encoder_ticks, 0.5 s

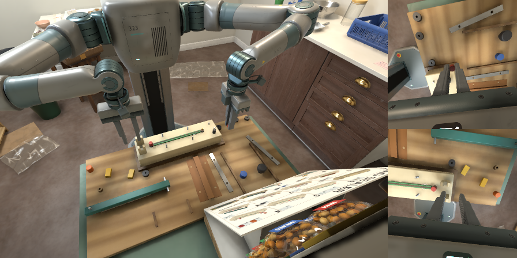R joints 90 43 -87 128 -89 92 -93, 473 -175 143, 0 0 -100, -3 -100 0, 36. L joints 101 44 -105 119 93 -80 -17, 525 203 125, 0 0 -100, 100 -3 0, 14. Torso joints 673. Base. Camera 982 -131 688, -63 25 -73, 36 93 0
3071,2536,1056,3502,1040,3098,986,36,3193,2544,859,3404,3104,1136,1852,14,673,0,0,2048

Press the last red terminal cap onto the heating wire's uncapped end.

3025,2781,1042,3506,991,3068,745,36,3190,2411,884,3460,3111,1143,2041,0,674,0,0,2048
